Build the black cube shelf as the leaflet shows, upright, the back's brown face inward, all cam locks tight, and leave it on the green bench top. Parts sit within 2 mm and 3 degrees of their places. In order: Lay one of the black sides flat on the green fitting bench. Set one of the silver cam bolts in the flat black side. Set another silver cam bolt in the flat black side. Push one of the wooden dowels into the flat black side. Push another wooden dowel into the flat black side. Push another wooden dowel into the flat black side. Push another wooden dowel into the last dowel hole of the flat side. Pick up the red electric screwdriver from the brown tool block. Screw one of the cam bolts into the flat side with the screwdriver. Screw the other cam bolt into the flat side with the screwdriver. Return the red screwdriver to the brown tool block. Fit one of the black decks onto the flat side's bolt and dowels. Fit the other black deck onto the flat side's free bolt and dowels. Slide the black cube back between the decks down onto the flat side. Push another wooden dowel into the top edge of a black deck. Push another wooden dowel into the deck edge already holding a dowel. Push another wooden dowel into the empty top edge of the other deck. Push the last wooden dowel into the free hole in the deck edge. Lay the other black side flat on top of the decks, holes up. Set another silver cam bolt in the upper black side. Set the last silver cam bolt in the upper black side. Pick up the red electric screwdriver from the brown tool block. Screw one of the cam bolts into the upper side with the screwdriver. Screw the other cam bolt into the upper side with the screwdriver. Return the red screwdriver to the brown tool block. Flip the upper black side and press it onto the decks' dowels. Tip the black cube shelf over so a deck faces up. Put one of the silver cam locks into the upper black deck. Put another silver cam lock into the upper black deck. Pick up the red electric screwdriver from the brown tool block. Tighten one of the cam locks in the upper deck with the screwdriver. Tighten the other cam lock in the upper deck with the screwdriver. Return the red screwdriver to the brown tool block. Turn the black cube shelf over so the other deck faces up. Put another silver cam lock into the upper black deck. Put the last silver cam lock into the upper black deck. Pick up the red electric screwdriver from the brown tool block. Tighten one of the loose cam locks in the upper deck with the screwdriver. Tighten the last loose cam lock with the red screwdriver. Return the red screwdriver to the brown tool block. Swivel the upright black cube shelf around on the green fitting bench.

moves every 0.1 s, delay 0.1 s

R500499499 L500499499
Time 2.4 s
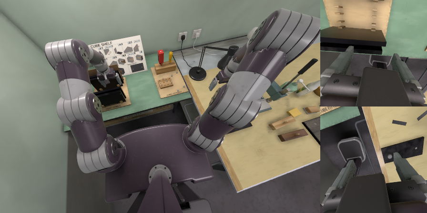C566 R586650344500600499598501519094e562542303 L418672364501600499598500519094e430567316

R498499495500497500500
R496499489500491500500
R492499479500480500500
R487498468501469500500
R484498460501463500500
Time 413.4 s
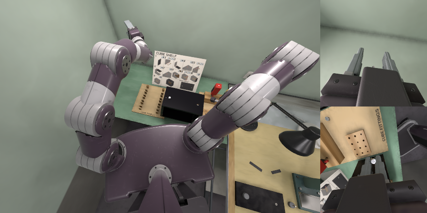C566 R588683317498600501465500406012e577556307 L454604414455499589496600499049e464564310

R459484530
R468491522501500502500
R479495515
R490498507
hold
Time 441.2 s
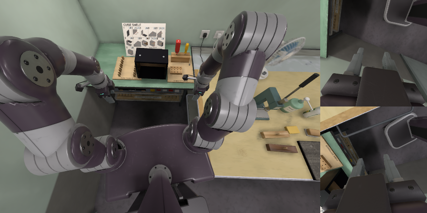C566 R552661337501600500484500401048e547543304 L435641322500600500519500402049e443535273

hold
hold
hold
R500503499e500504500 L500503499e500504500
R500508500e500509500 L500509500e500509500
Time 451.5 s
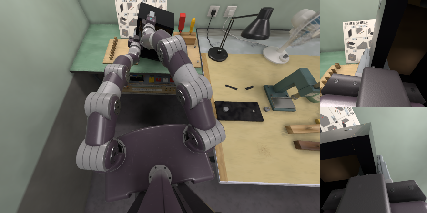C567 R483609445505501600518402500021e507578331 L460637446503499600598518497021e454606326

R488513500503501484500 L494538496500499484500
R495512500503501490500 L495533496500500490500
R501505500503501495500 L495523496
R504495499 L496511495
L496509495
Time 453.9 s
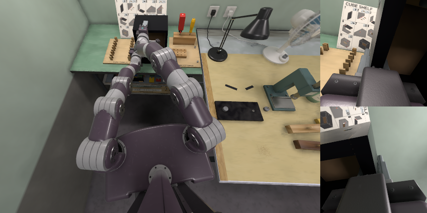C566 R475620446506501600500400501022e503589334 L459652447502498600600499498021e453622327

hold
hold
R502496496502500500500
R507492490503500500500
R509492480
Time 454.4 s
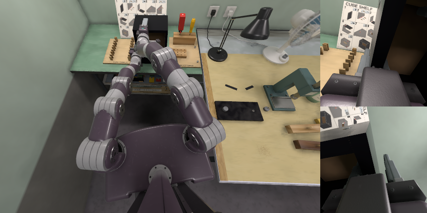C566 R476619445505499600500400499048e503587334 L459652447502498600600499498021e453622327

R504495467501500500500
R499499458
R498501454
R507509462501501506500 L500504497499500500528
R523525479502502518500
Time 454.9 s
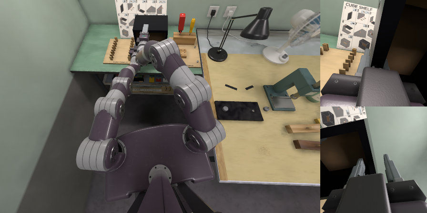C566 R478619425505497600502400497048e503573325 L459653447502498600600499498041e453623327

R534537492503502530500 L500500495
R535537497503500538500 L501498489
R531532497504498542500 L501498478
R527528497503498543500 L500497465
R525527497503498543500 L500497457
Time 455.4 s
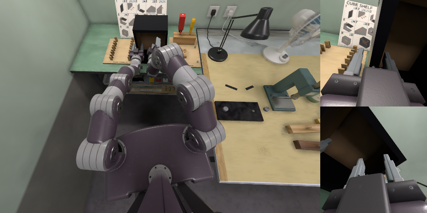C566 R494637423507497600564423493048e508582329 L458653437502499600600499498049e453611325

R524526498502497543500 L500496454
R524525498501497542500 L508489462501500506500
R523524498501497541500 L523475480501501519500
R520522498501498535500 L532466494502501531500
R515516498500499525500 L532465499502500539500
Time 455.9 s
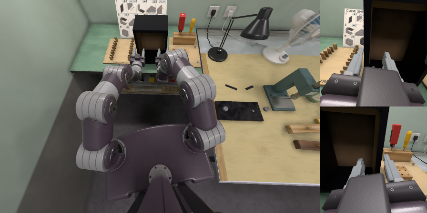C566 R506651422504499600599487496048e516591334 L466644423503499600597524497049e457594319

R509509498500499514500 L528469500502500542500
R504503498500500506500 L525472500502499542500
R500500499 L523473500502499543500
L522474499502499543500
L522474499502499542500
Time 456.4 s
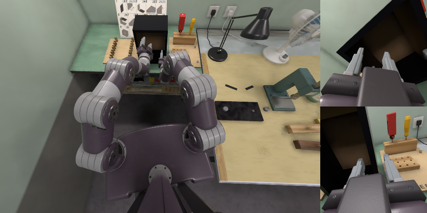C566 R508653422504499600600500496048e517592334 L479630423504499600552585499049e465583316

L522475499501499540500
L520477499501499535500
L515483499501500525500
L508490499501500514500
hold
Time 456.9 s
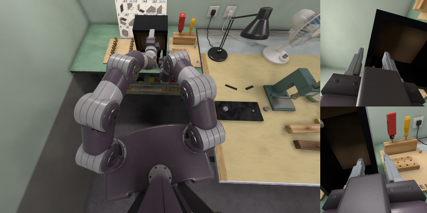C566 R508653422504499600600500496048e517592334 L488621423504500600501600500049e469578314

L500498499500500501500
hold
hold
hold
R500499506499499500500 L500498505
R499498514499498500500 L500497514499499499500
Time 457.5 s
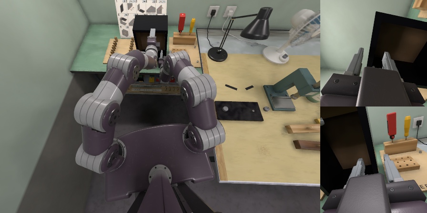C566 R508653423504500600600500496048e517592335 L489620424504500600500600500049e469578314

R499498524 L501498523
R500499530499499500500 L501497530
R500499533 L501498533
R500498533500499500500 L500498532
R501498526 L500499525
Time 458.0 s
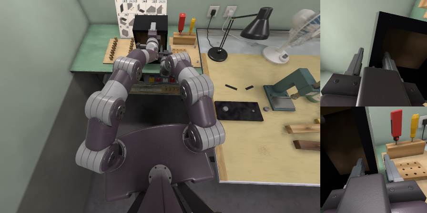C566 R508653439502501600600500498048e519599339 L489620440503501600501600499049e469590322

R501498518 L500499517
R500498508 L500498507
hold
hold
hold
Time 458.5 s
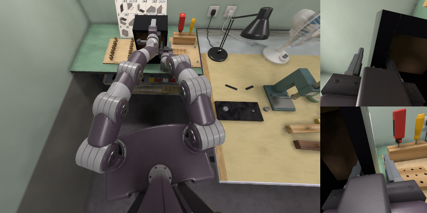C566 R508653444501501600600500499048e520602340 L489619445503501600501600499049e469595324

hold
R499499499500500500460 L499499499500500500460
R499499499500500500460 L499499499500500500460
R499499499500500500460 L499499498500500500469
R500499499500500500480
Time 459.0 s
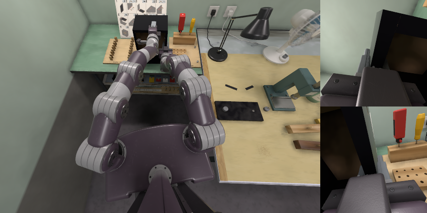C566 R508653444501501600600500499020e520602340 L489620445503501600501600499021e469596324

hold
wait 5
R500490499 L499491499
R500480499500500499500 L498482499500500499500
R500464499500500493500 L490470498501500493500
R499451498502500487500 L483462496502500486500
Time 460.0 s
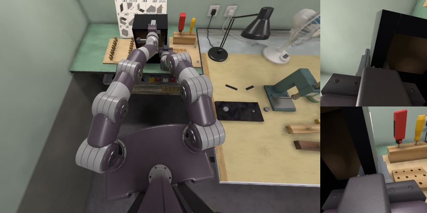C567 R508648443501503600600494499020e521595338 L488616444503503600507600497021e468591322

R495448498503500482500 L476464496503500482500
R492453499503500480500 L472471497502500480500
R490458500502500480500 L470478498502500479500
R489462500502500479500 L470484498501499479500
R487467499502500479500 L471491497501499478500
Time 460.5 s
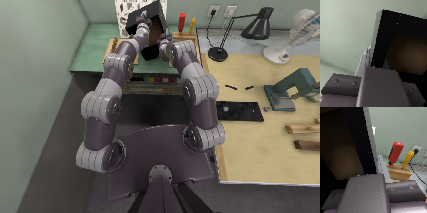C567 R505627444502503600590456500020e520580334 L474605445504501600545589497021e460583321

R486470498502500478500 L471496497501499478500
R484476498502500478500 L471504497501499478500
R483480498503500478500 L472510498501499477500
R482487498503500478500 L474517498500499477500
R481490498503499478500 L475523498499498477500
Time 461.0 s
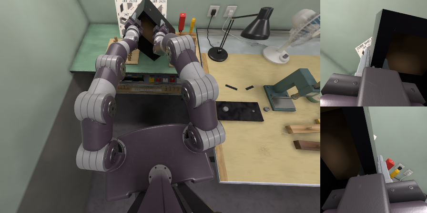C567 R497617444502503600564423501020e516575332 L461610445505499600577564497021e453587321

R480496498503499477500 L477529498499498477500
R479500498503500477500 L478534498499499477500
R478506497503500478500 L481538498498499477500
R478509497503499478500 L483541498498499477500
R479512497504498479500 L487542498499499478500
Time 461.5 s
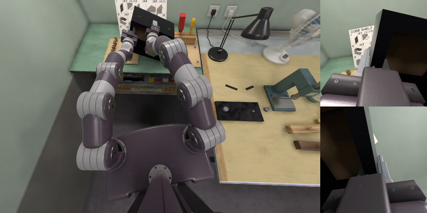C567 R486621444503503600527404502020e510581333 L451630445504498600596527496021e448600324

R481513498504498481500 L489541498498499480500
R485511497503499486500 L493532498498499485500
R491505497503499491500 L496520497498499490500
R495499496 L499509497
hold
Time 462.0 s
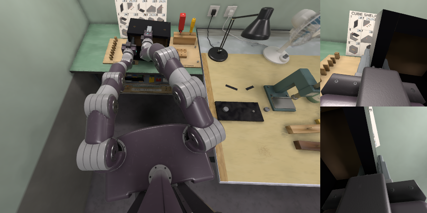C567 R480629444503502600506400502020e506589334 L447645445503497600600505497021e446614325

hold
hold
R499493497
R499495497 L500500498
R499497497 L500503498
R499499497 L500504498
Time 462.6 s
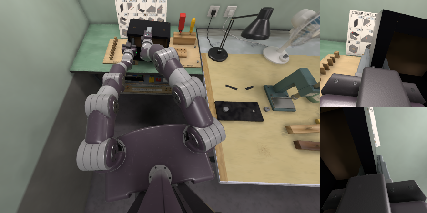C567 R480630444503502600506400502020e505590334 L447646445503497600600506497021e446615325

R499499497 L500504498
R499498497 L500504498
R499498497 L501503497
R499498497 L500503497
R499499497504499499500 L501504498
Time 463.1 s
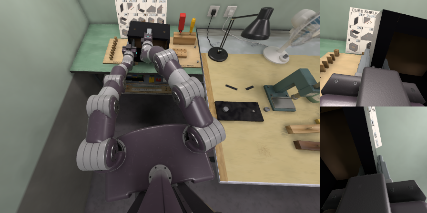C567 R480632444503502600506400502020e505592334 L447649445503497600600505497021e446618325

R499500498 L501505498
R500502498 L501506498
R501502499 L501505499
L501505499497500500500
hold
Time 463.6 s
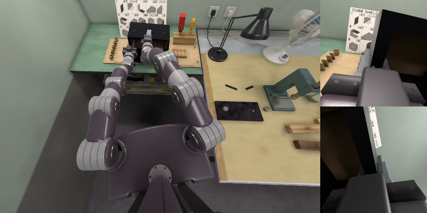C566 R479633445502500600505400500020e505594336 L447650446503496600600504497021e446621327

hold
R501500500500500500500 L501498499500500500500
hold
hold
L501498499
hold
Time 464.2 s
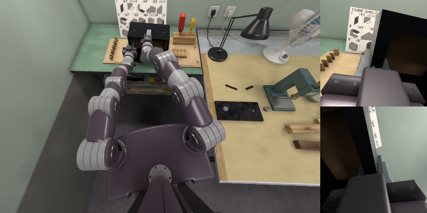C566 R479633445502501600505400501020e505594336 L447650446503496600600505497021e446621326

R501499499500500500500 L501497498
hold
hold
hold
R501499499500500500528 L501498499500500500528
hold
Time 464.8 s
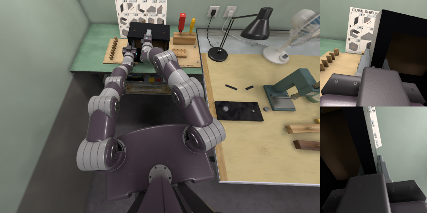C566 R479633444502501600505400501020e505593335 L447650446503496600600505497021e446620326

hold
L500501497
R500499497501500500500 L500502496499500500500
R500500491502499500500 L500504491497499499500
R501501482 L501505482
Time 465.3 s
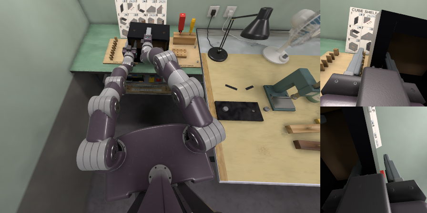C566 R479634444502500600505400500048e505593335 L447651445503497600600504497049e446619326

R501499471 L501502470499500500500
R500498462 L500499462
R499497459 L499497459
R499498463 L499498462
R499499473 L499498473
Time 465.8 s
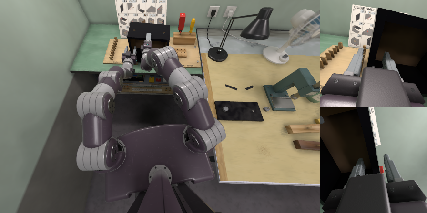C566 R479633427501499600505400499048e503582329 L447652428503499600600504497049e446603320

R500499483 L500499484
hold
L501499498
hold
hold
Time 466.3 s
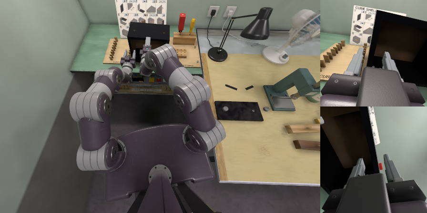C566 R479633421501499600505400499048e502580327 L446652423503499600600504497049e446601319

R500499498
hold
hold
R501499498
L501498499
hold
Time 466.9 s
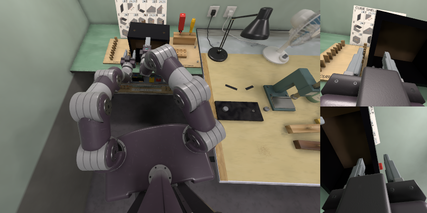C566 R479633421501499600505400499048e502580327 L446652423503499600600504497049e446600319

hold
hold
R500497499 L500497499
R500493499e500496501 L500493499e499495501
R501487499e500490501 L500487498e500489501
R501481499e500484501 L501481499e500484501
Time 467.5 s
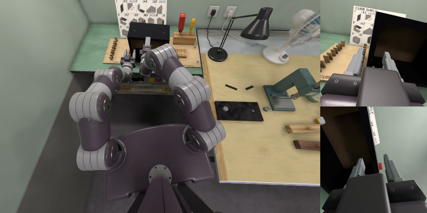C566 R479633421501499600505400499048e502579326 L446651423503499600600504497049e446599319

R501477499e500480501 L501477499e500480500
R500473499e500476500 L501472499e500476500
R500472499e500476500 L500472499e499475500
R500474499e500477500 L500474499e499477500
R501476499e500479501 L500476499e500479501
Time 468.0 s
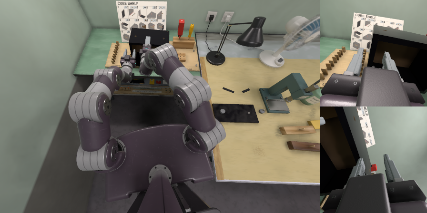C566 R479632421502499600505400499048e502578326 L446650423503499600600504497049e446598319

R501477499e500480501 L501477499e500479501
R501479499e499481501 L501479499e500481501
R501478499e499481501 L501478499e500481501
R501477499e500480501 L500477499e499480500
R500478499e499481501 L500478499e499481501
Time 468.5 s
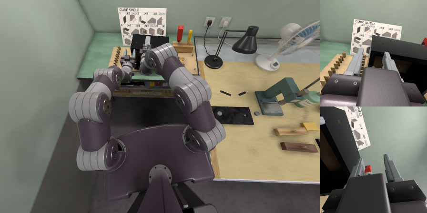C566 R479632421502499600505400499048e502577326 L447650423503499600600504497049e446598319

R500478498e499481501 L500478499e500481501
R500478498e499480501 L501478499e500480501
R501477499e500480501 L501477499e500480501
R501478499e500481501 L501478498e500481500
R501479499e500482501 L500479498e499482500
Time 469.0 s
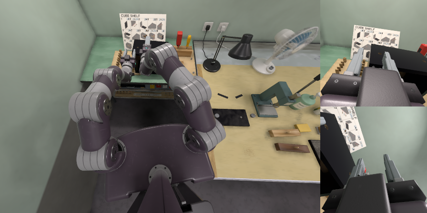C566 R479632421502499600505400499048e502577326 L447650423503499600600504497049e446598319

R500479499e499482501 L500479499e499482501
R500480499e499483501 L500480499e500483501
R500480499e500483501 L501480499e500482501
R501480499e500483501 L501480499e500483501
R501481499e500484501 L501481499e500484501
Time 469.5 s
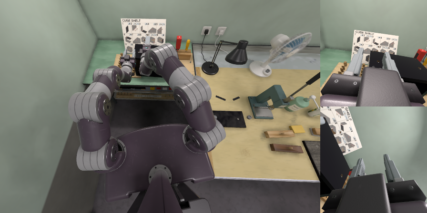C566 R479632421501499600505400499048e502577326 L447650423503499600600504497049e446598318

R501484499e499486502 L500484499e499487501
R501489498e499491503 L500489499e499491502
Re499496502 Le500496502
hold
L501499498
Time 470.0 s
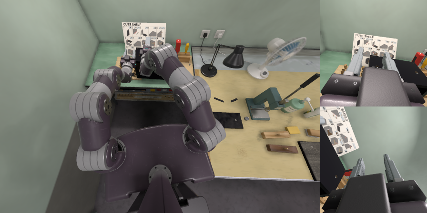C566 R479633421501499600505400499048e502579327 L446651423503499600600504497049e446600319

hold
hold
hold
B503501500
B509502500
B516504500
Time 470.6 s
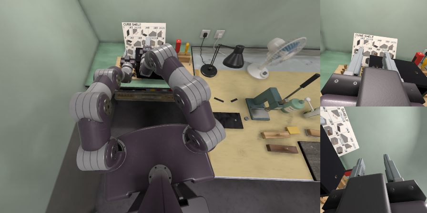C566 R479633421501499600505400499048e501579328 L446651423503499600600504497049e445600320

B523505500
B530506500
R499500501 B536508501
B541510501
B545511500
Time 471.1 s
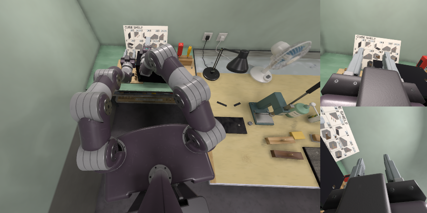C566 R479633422501499600505400499048e500580329 L446651423503499600600504497049e444600322

B550511500
B554512500
B557513501
B560514501
B561514500
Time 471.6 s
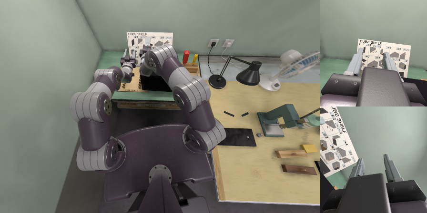C566 R479633421501499600505400499048e500580330 L446651423503499600600504497049e444600322

B563514500
B563514501
B562514501
B561514500
B558513500
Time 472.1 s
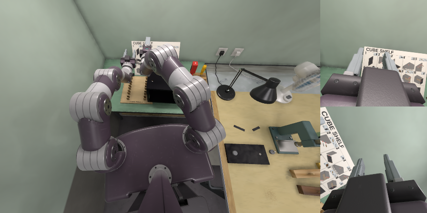C566 R479633421501499600505400499048e501579329 L447651422503499600600504497049e445599321

B556513501
B552512501
B548511500
B543510500
B538509500
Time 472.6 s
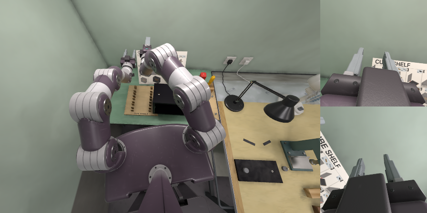C566 R479633421502499600505400499048e501579328 L447651422503499600600504497049e445599320

B532507500
B526506500
B520504501
B513503501
B506501500
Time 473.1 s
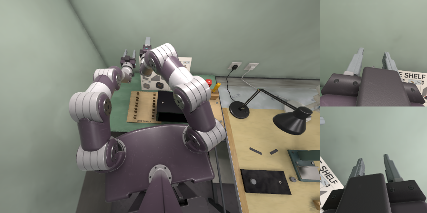C566 R479633420502499600505400499048e502579326 L447651422503499600600504497049e446599318

hold
hold
hold
hold
hold
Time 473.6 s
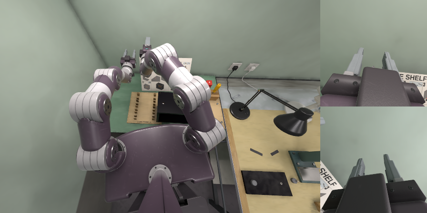C566 R479633421501499600505400499048e502579327 L446651423503499600600504497049e446600319

hold
hold
hold
R507499494499499499476
R516500488497497498500
